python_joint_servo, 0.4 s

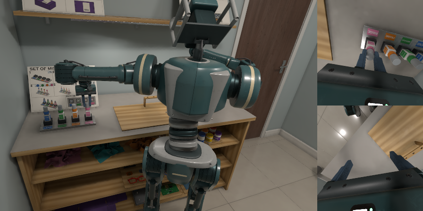R joints 91 14 -79 96 -88 101 -98, 416 2 256, 0 0 -100, 0 100 0, 110. L joints 86 118 -102 105 88 -74 18, 202 596 116, 1 1 -100, -52 86 0, 21. Torso joints 443. Base. Camera -767 36 663, 89 11 -44, 17 -98 8
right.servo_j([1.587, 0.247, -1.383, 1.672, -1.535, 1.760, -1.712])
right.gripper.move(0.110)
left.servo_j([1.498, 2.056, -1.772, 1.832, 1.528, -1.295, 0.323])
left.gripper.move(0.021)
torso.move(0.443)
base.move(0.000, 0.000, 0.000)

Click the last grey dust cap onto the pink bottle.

right.servo_j([1.589, 0.246, -1.382, 1.671, -1.534, 1.761, -1.712])
left.servo_j([1.496, 2.059, -1.772, 1.838, 1.526, -1.292, 0.326])
left.gripper.move(0.035)
